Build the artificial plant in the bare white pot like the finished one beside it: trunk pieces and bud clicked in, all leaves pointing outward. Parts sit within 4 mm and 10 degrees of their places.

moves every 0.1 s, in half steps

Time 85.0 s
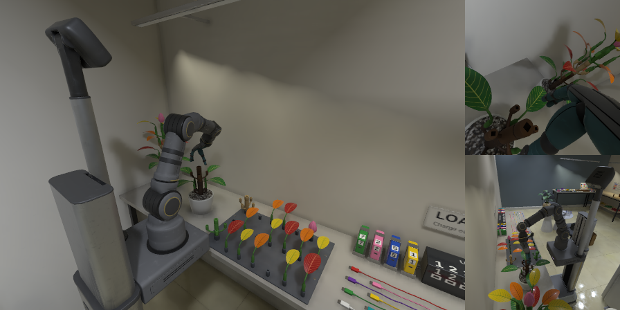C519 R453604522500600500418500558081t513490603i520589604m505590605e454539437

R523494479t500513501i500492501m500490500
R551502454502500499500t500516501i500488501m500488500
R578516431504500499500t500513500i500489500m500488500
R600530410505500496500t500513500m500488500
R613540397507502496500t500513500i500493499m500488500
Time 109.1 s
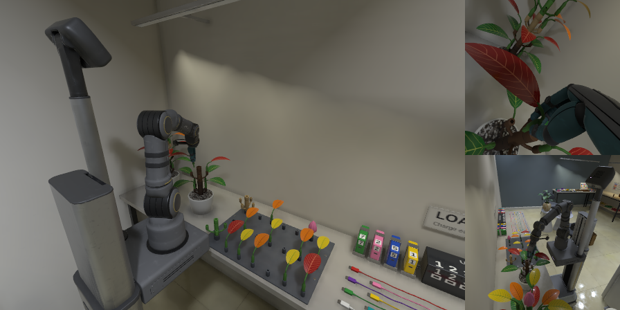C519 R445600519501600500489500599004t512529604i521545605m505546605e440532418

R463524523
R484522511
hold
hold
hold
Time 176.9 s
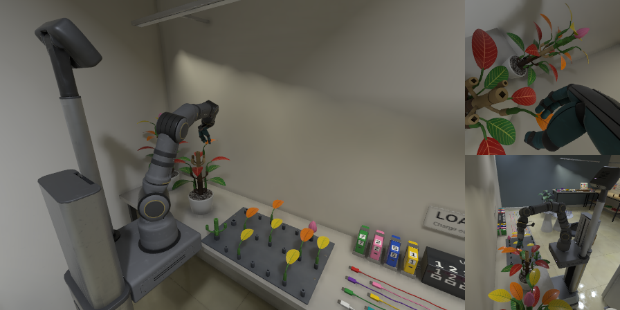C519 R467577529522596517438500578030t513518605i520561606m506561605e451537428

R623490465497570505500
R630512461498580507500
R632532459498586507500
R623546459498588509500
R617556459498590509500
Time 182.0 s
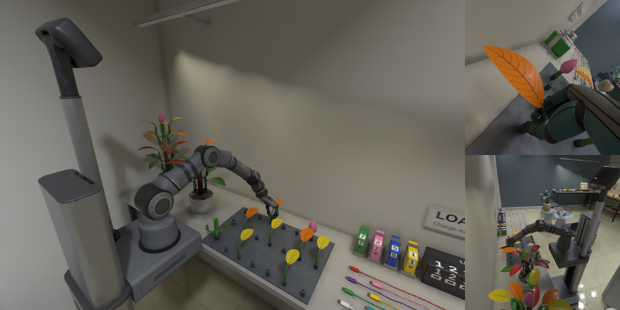C519 R547665484500600500579500439005t513529605i521546605m505548605e473574458

Ri499495499m500496499
Rt501507498
hold
R500494500
R500484500
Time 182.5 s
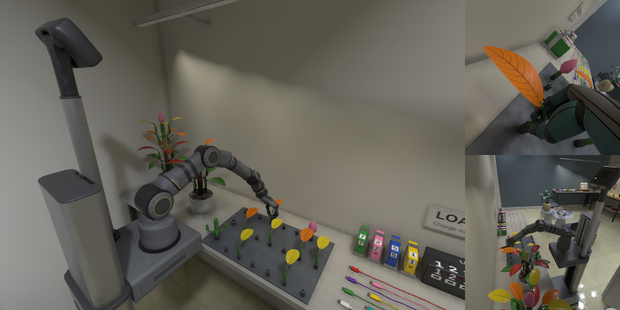C519 R547665484500600500579500439004t513530604i521545606m506548605e473574458

R500468500
R500448500
R500422500
R496386501e483438470
R486360502501490502500
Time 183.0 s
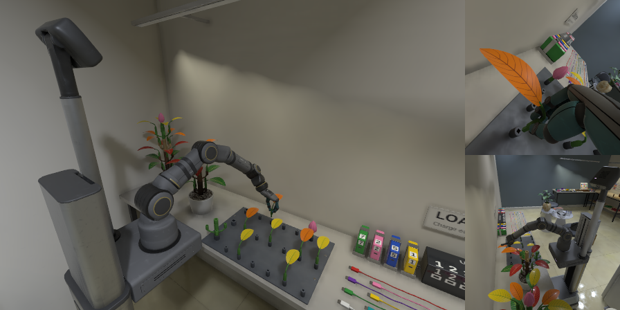C519 R547654485501600500579500439004t513530604i521545606m506548605e471567456

R471344502501474502500
R455344503498454501500
R439354506498436501500
R426370510498422501500
R418384512500412500500
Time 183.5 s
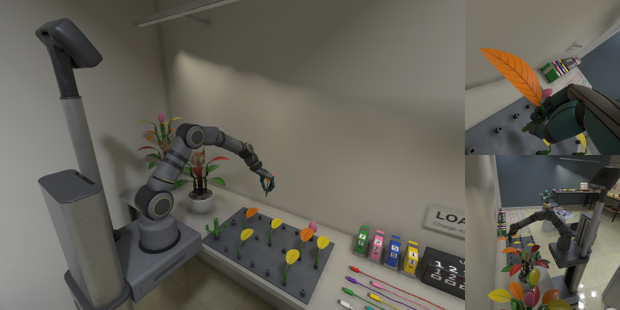C519 R538625486500600500594500466004t513530604i521545606m506547605e460547443

R410398514500408500500
R406408515500404500500
R405416518500402500500
R406426520500402500500
R410432520500404500500
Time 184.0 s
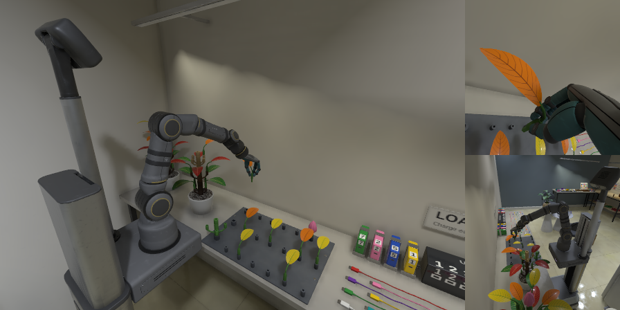C519 R520607489500600500596500529004t513530604i521545606m506547605e444534425

R413440524500408500500
R416444525501408502500
R414446526501406502500
R409448529501402502500
R403448533501400502500
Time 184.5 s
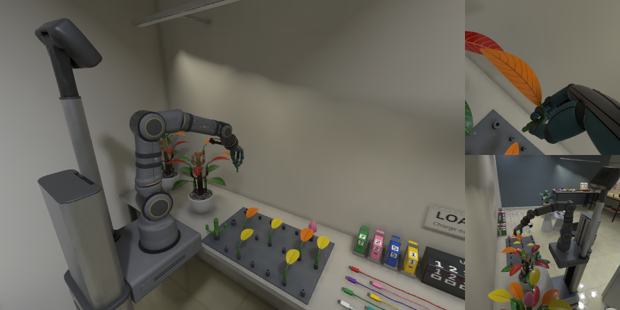C519 R503596493500600499560500580004t513530604i521545606m506547605e434532417

R400448536502398501500
R399450538501396502500t502507498i498495498m499497498
R395450540501396504500
R392452543501396504500
R386454544501398504500
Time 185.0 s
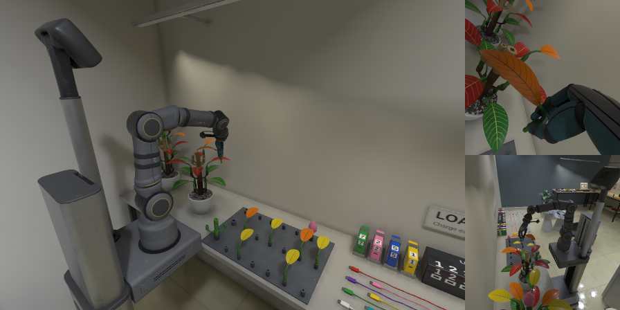C519 R482586499501600499495501600003t513530604i520545606m505547605e434532416

R381456548501400504500
R377460549501404502500
R374466552501412502500
R379478551501424502500
R390490545501438502500t502506498i499496498m500498499
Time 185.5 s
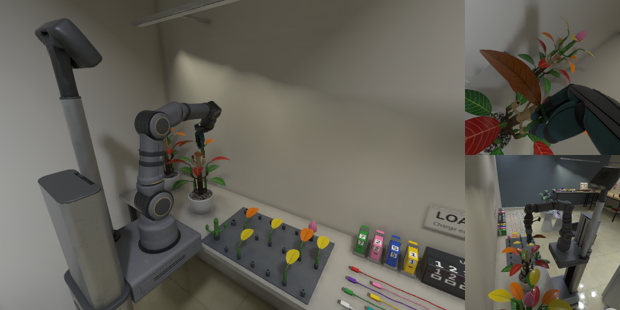C519 R458579509501600500437500577003t513530604i520545606m505547605e437533423

R414508534499454502500
R444524523501470502500
R470528511501482502500t502505499i499496499m500499500
R489520505
R496510501t501505499
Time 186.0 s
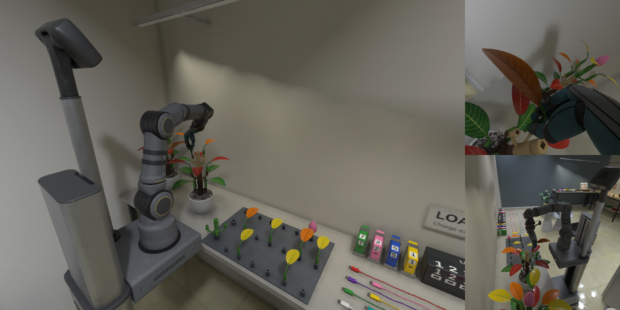C519 R446582513500600500421500562004t514530604i520545606m505547605e439534427

Rm500498499
hold
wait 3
R504500499
hold
hold
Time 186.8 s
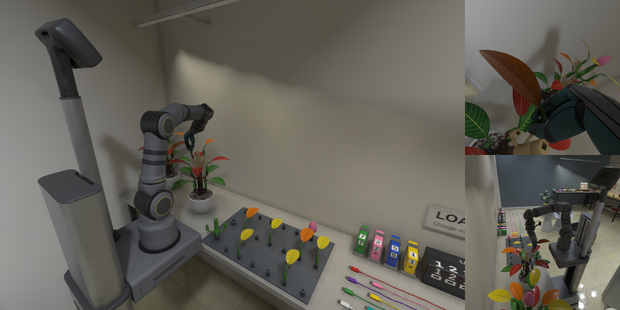C519 R446582513500600500421499561004t513530605i520545606m505547605e439534427

hold
R502504499500510500500
R502508499500518500500
R501516498500518500500
R501520498
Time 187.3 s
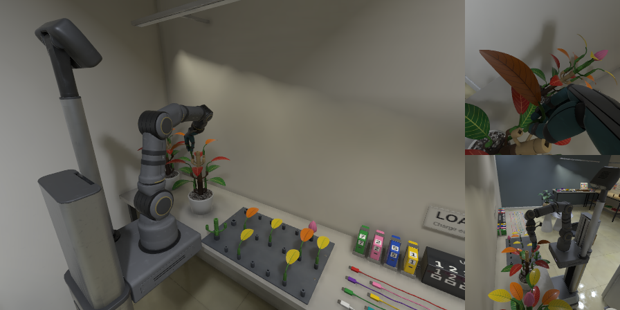C519 R446584513500600500426499567004t513530605i520545606m505547605e438534426

R502524499
R502524501t500505499
R502518499
hold
hold
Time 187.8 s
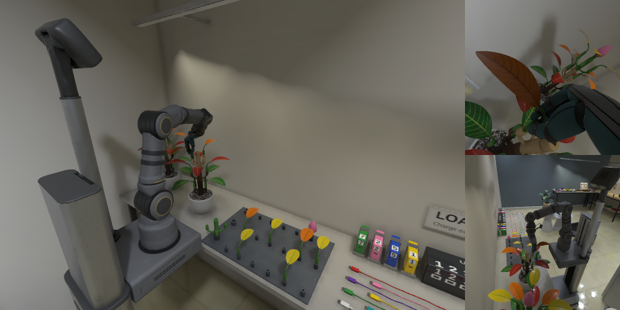C519 R446588513500600500427499568004t513529605i520545606m505547605e438534426

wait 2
R502506501
R505514503t500506498
R505520503
R507522502
hold
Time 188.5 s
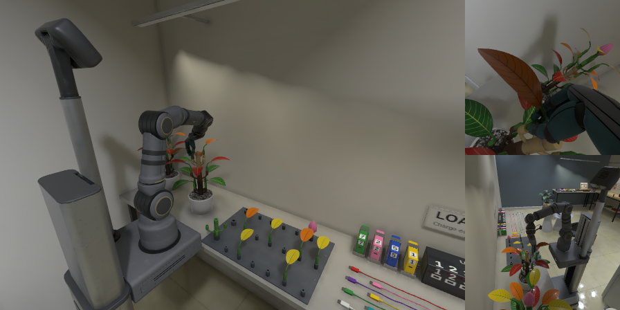C519 R446590513500600500427500568004t512530605i520545606m505547605e438534426

Rt501506498
hold
R502500499
hold
hold
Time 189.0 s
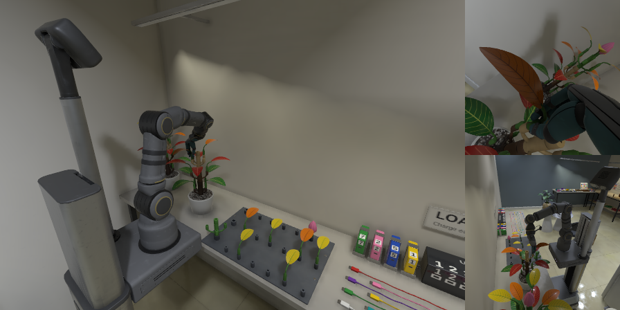C519 R447591513500600500427500568004t512530604i520545606m505548605e438534426

Rt500503499i499498499m500499499
Rt500500501i500499500m500499500
Rt500499500i500501500m500501500
Rt500499500i500502500m500502500
Rt500498499i500503500m500503500
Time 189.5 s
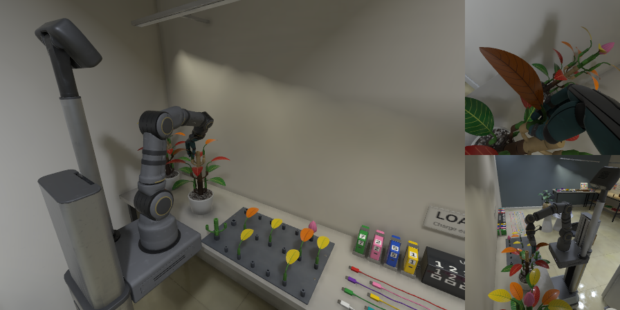C519 R447591513500600500427500568007t512528605i520546606m505549605e438534426

Rt500497500i500503500m500503500
Rt500492500i500511500m500508500
Rt500490500i500513499m500510500
Rt501493500
hold
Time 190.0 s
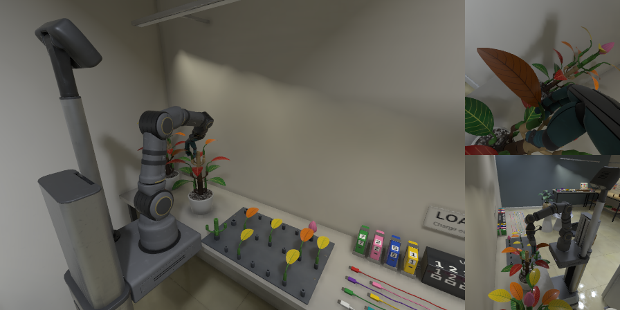C519 R447591514500600500427500568028t513519605i520560605m505560605e438534426

Ri500502500
hold
R502486499
R502462499
R510442497
R521438494
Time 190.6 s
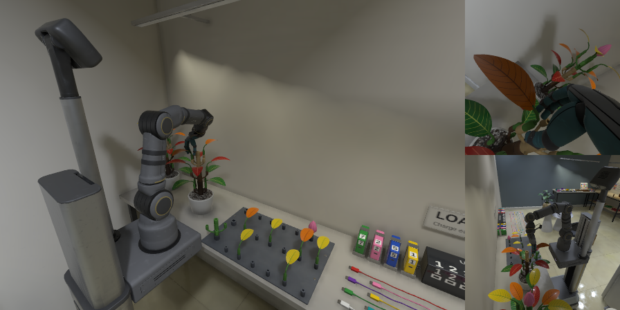C519 R447587513500600500426500568030t513518605i520561605m505560605e438534426

R545456484
R571484471
R595518455
R611550438501500498500
R616576426503500495500
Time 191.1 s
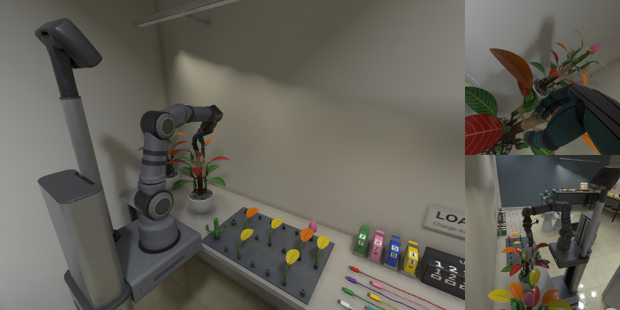C519 R460585508500600501427499568030t513518605i520561605m505560605e440534426

R613592418506498492500
R608602416510496491500
R602608413511494488500
R600612414513494488500
R595614413514494485500
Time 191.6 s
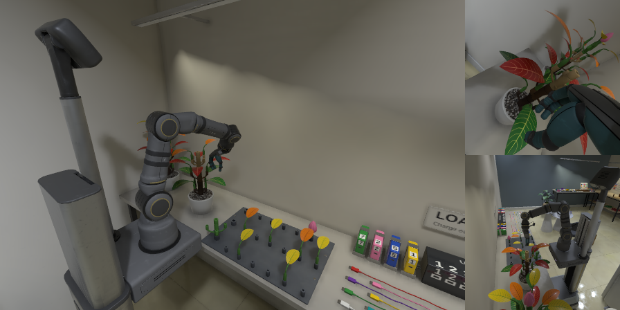C519 R482604492505600507425499566030t513518605i520561605m505560605e445535425

R591616414514494485500
R589618415514494485500
R586622418514494485500
R587626420512494486500
R581626428511494488500
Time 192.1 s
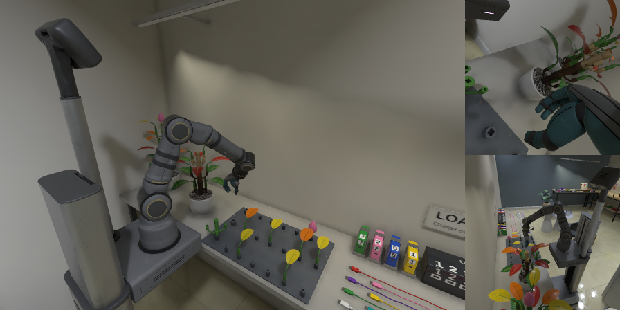C519 R500628476514597518422499563030t513518605i520561605m505560605e456539427

R574628434510496491500
R562622448
R547614461505498494500
R531598476
R517578487
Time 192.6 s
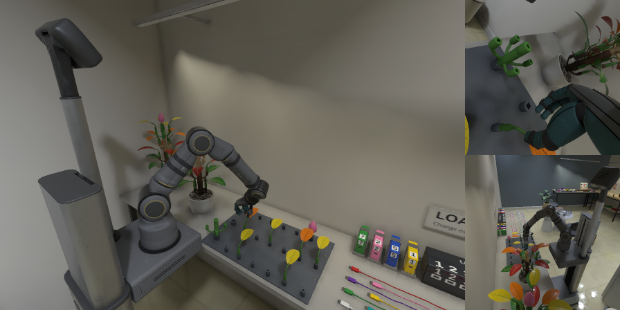C519 R512651466517596523421500561030t513518605i520561605m505560605e474550429

R507554496
R501530498
hold
hold
hold
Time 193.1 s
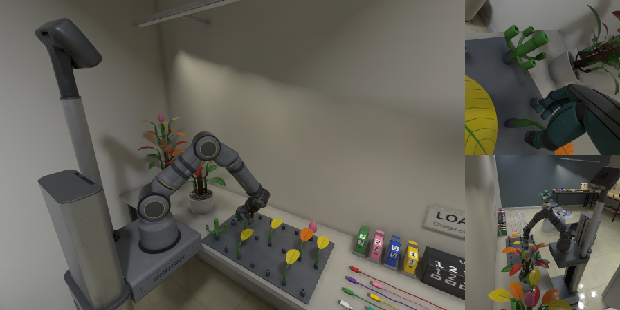C519 R512658466518596523421500561030t513518605i520561605m505560605e477553429

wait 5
R499508502t500506500i500496500m500496500
R497518503
R497528503t500506500i500496500m500496500
R499532502t500505500i500496500m500495500
R501530502t500504500i500496500
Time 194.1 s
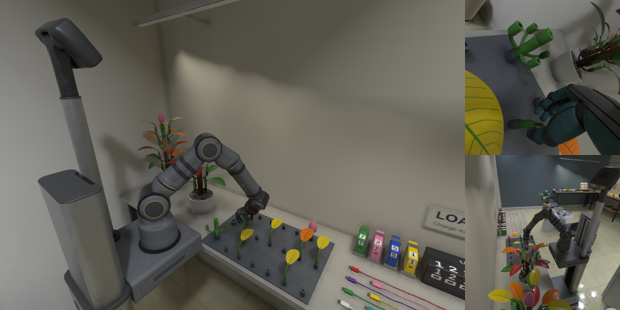C519 R512662466518596523421500561019t513525605i520556605m505556605e479555430

R501524502t500505500i500496500m500495500
Rt500505500i500496500m500495500
Rt499505500i500496500m500495500
Rt499501500i500495500m500495500
Rt500500499i500495500m500495500
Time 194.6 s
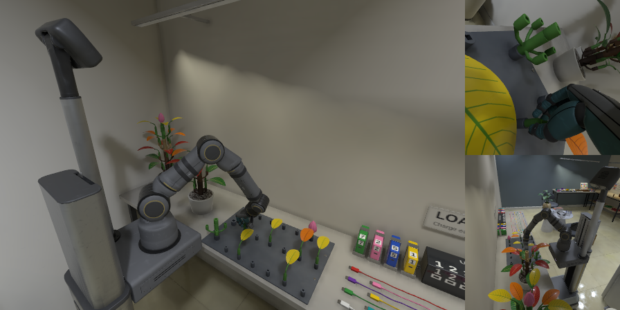C519 R512665466518596523421500561008t513529605i520550605m505549605e480557430

Ri500495500m501500500
hold
Rt500507499i499499500m500498499
Rt500508498i499500499m499496498
hold
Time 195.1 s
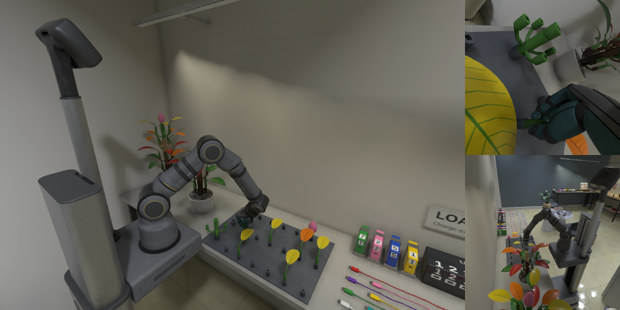C519 R512665466518596523421500561006t513529605i520548606m505548606e480557430

Ri499498499
R500494500t500505499
R500484500
R500468500
R501454502
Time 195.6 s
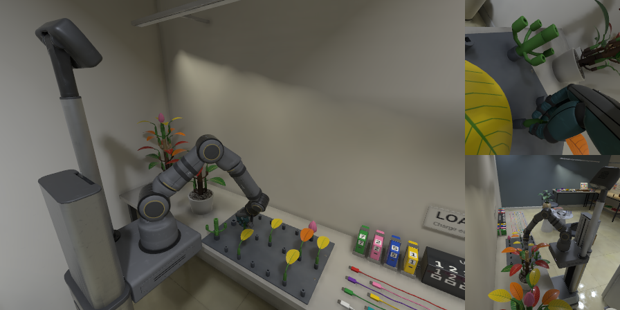C519 R512663466518596523421500561005t513530605i520548605m505548605e479556430

R500430513500506500500
R497404532500514500500
R492382557500528500500
R487370581500540500500
R481368597501554502500
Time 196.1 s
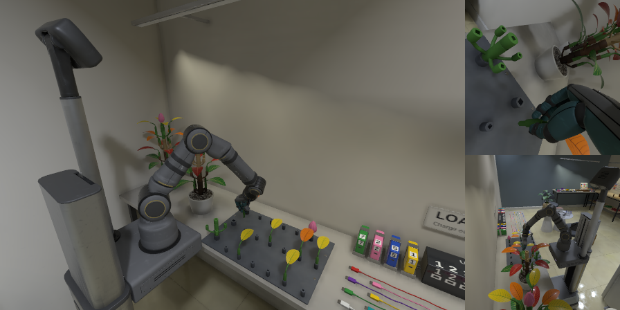C519 R511645473521596520429501570005t513530605i520548605m505548605e468546428

R475372605501562502500
R469376605502570501500
R462380603502574499500
R458386596502574499500
R455394586502570499500
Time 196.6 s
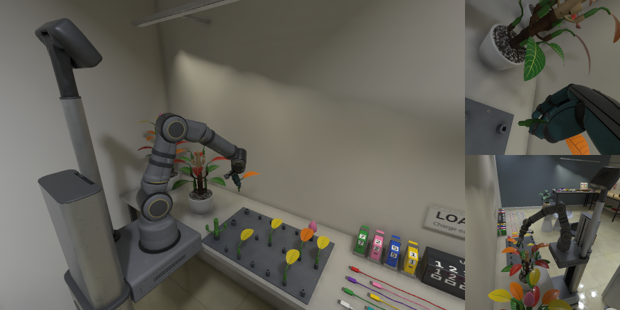C519 R505621493528596509467501594005t513530605i520548605m505547605e449536426

R455404574502564501500
R456416561502558501500
R457424552502554501500
R455430547502548499500
R452432541502548499500m500498500
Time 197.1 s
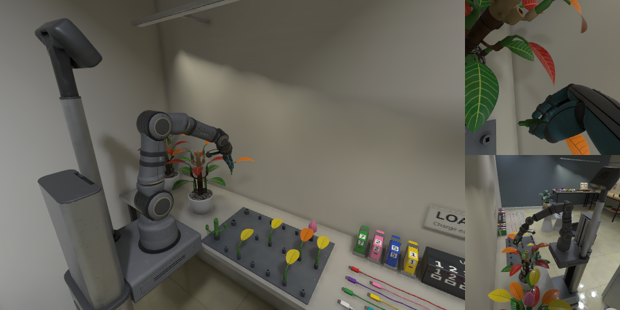C519 R496604505529596498506501600005t513530605i520548605m505547605e438533421

R447432539502548499500
R437428540500550500500
R422420540500556500500
R409416538502558499500
R395418533502556499500
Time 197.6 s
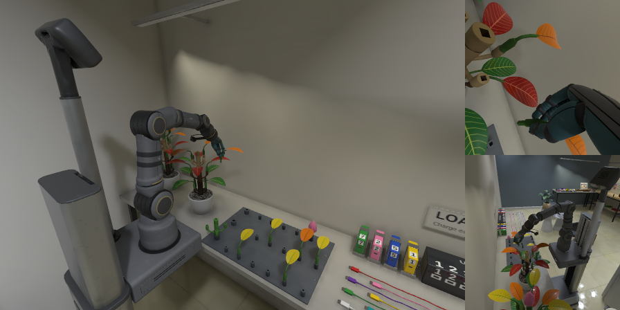C519 R482590512526596488538501592005t513530605i520548606m505548606e434533420

R395430527502548499500t499505499i500497499m500497499
R400448521502538499500t499504499m500497498
R421472515502528499500t500505498
R446496508500518500500t500506498m500496498
R470510505
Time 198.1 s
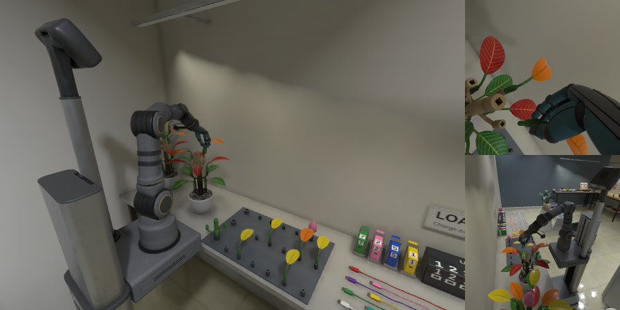C519 R463581516523596483560500580005t512530604i520548605m505548605e433533423

R488512502
hold
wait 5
R504500499
hold
hold
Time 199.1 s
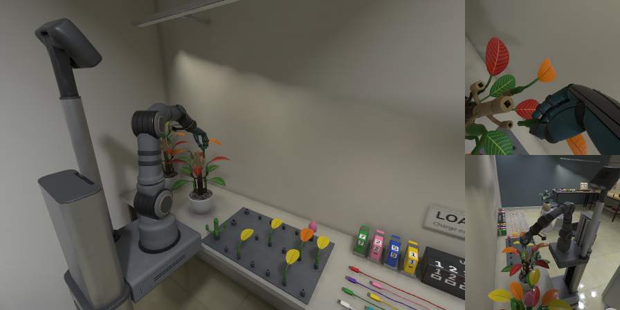C519 R462582516523596482562500579005t512530604i520548605m505547605e433533424

R504514499
R503528497
R503536497
R501532498
R502520499
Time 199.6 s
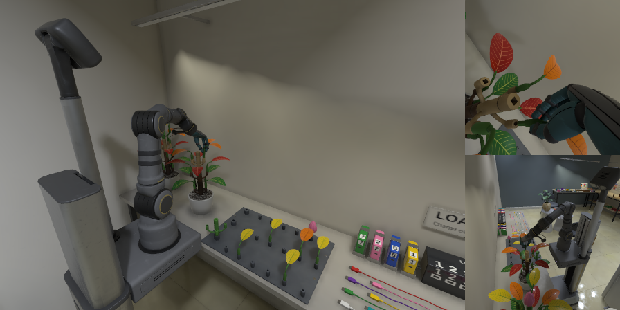C519 R462587516523596482562500579005t512530604i520548605m505547605e433533424

hold
hold
hold
hold
R502508499t501506499i499497499
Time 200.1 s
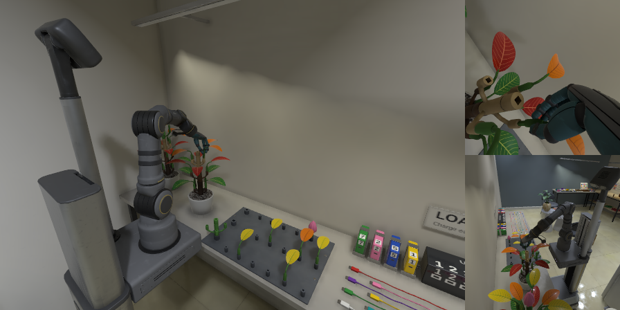C519 R462588516523596482562500579005t512530604i520548605m505547605e433533424

R500516500
R499520498
R498520501t501505498
R500514500t501504499i500498499m500497499
R502510499
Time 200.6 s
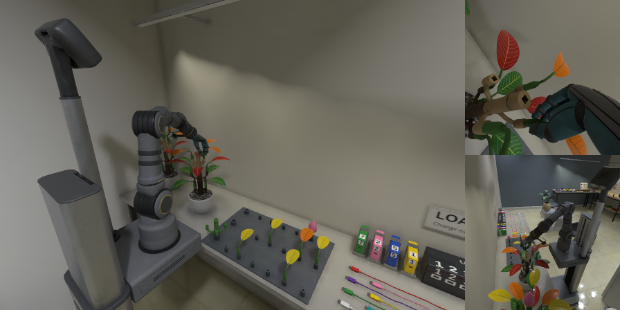C519 R461591516523596482562500579005t513530605i520547605m505547605e433533424

hold
Rm500498499
hold
hold
Rt500502500i500499500m500499500
Rt500501500i500501500m500499500
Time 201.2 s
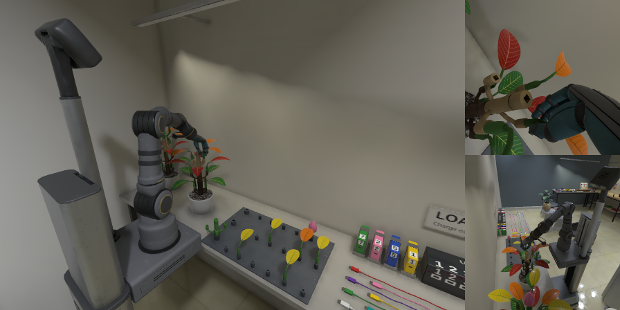C519 R461592516523596482562500579005t513529605i520548605m505547606e433533424

Rt500499500m500501500
Rt500498500i500502500m500502500
Rt500498500i500502500m500503500
Rt500497500i500503500m500503500
Rt500493499i500508500m500509500
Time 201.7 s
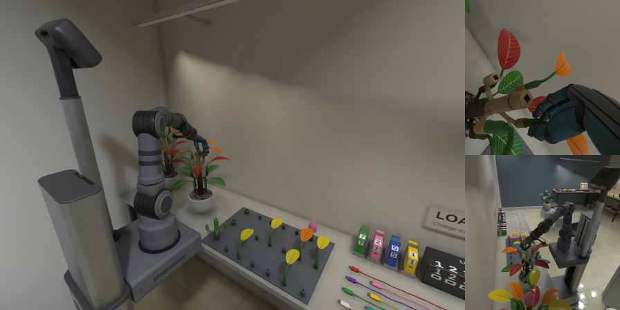C519 R461592516523596482562500579012t512526605i520551605m505550606e433533424

Rt500491499i500511500m500511499
Ri500508500
Rm500505500
hold
hold
R502484499
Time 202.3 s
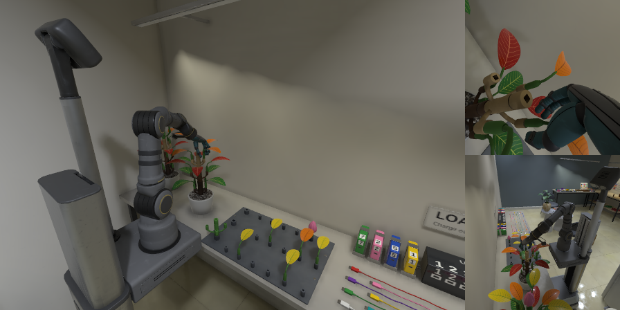C519 R461592516523596482562500579030t512518604i520560605m505561605e433533424

R502458499
R508430493
R523412485
R545410468500502500500
R572424447500504500500
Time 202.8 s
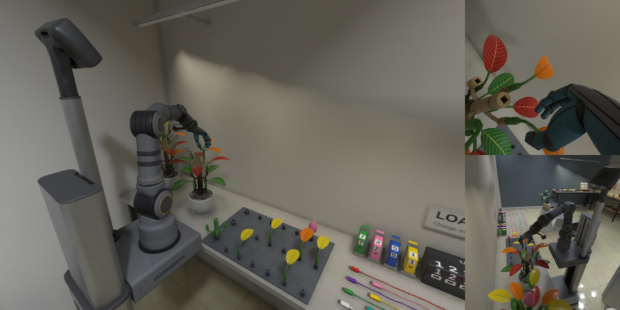C519 R464580514523596482562500579030t512518604i520560605m505561605e432533422

R597448425502510501500
R618474406503520503500
R630500397503528503500
R635520391504536505500
R636534389506542505500
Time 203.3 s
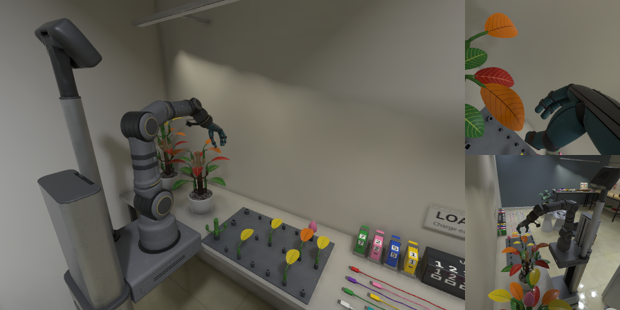C519 R486574497519596481571500570030t512518604i520560605m505561605e430532414

R632544390506546505500
R630552388507550504500
R626560391507554504500
R624566392509556503500
R621570393509558503500
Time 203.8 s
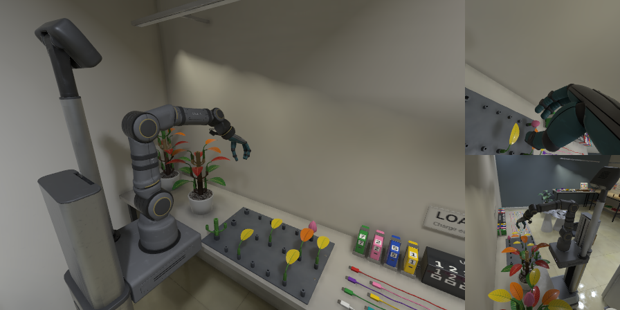C519 R511585476508598481591500542030t512518604i520560605m505561605e432532414

R616574392511560503500
R614578393511560503500
R610584394511560501500
R609588397510560499500
R608592399510560499500
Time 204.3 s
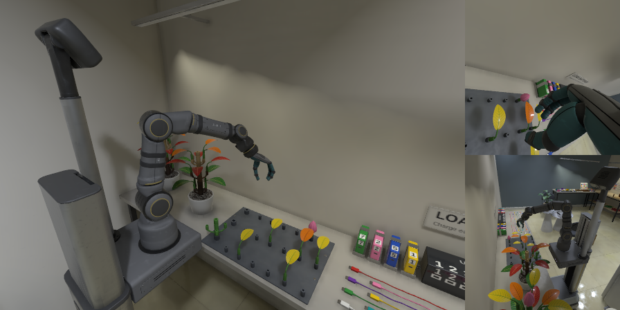C519 R533600456500599487600501503030t512518604i520560605m505561605e442533420

R604596402512558497500
R601602405512556497500
R597610406509554495500
R591618412509552495500
R586626418507548496500
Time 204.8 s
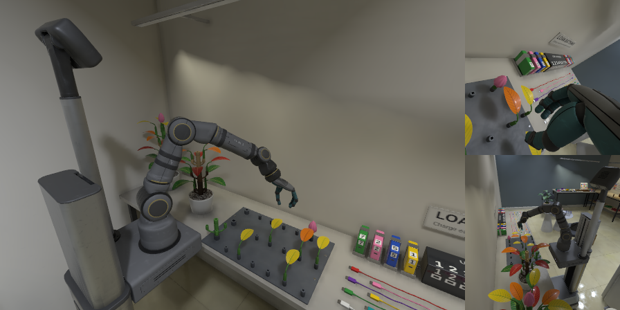C519 R553621437497600495594501465030t512518604i520560605m505561605e460540429

R576632427507544494500
R563638439505538494500
R549636454505530494500
R533628471503524497500
R518608484503516497500
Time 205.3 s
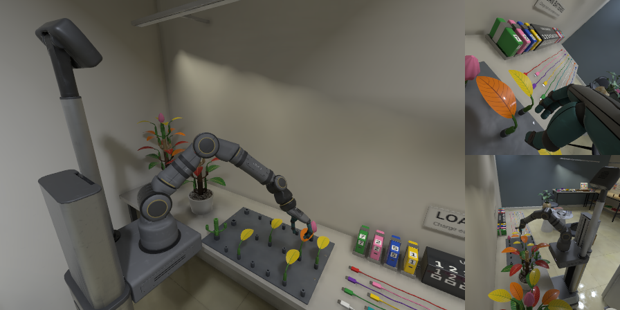C519 R565647426499600499582500442030t512518604i520560605m505561605e477556435

R508584493
R504558499
R501532502
hold
hold
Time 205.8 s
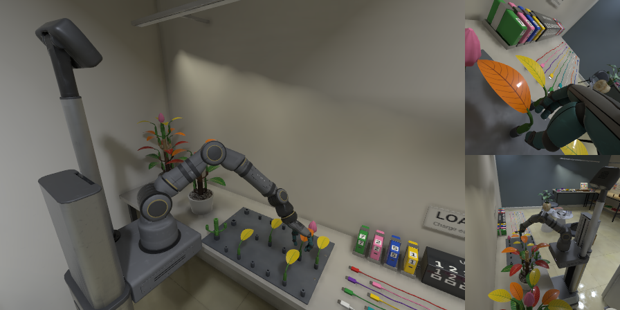C519 R566658425500600500579500439030t512518604i520560605m505561605e482564439

hold
R500500500
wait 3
R498500501
hold
hold
R500498500
hold
hold
R500508500t501505500i500496500m500495500
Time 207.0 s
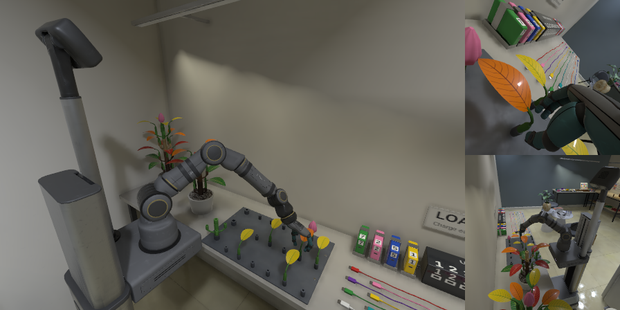C519 R566658425500600500579500439030t512518604i520560605m505561605e481563439

R501518502
R501526502t500505500i500496500m500495500
R501530502t500504500i500496500m500495500
R500528500t500504500i500496500m500495500
R500524500i500496500m500495500
